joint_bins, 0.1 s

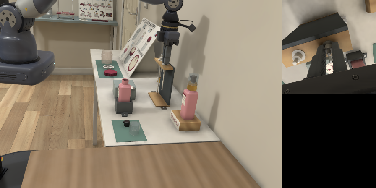R joints 7 58 44 0 78 -18, 671 -75 190, 0 0 -100, 18 -98 0, 14. Torso joints 539. Base. Camera 533 -1089 464, 5 92 -39, 100 -1 9

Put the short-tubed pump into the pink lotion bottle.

128 127 127 128 131 128 0 128 128 128 128
